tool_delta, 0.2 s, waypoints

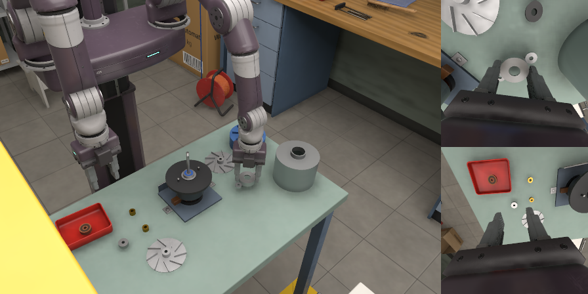R -271 674 652, 0 100 0, 77 0 64, 44. L 96 847 831, 0 100 -1, 100 0 -10, 51. Base. Camera 886, 1 66 75, 100 -2 0

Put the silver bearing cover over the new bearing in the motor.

R482526504 L500501449501501500490 B500500500
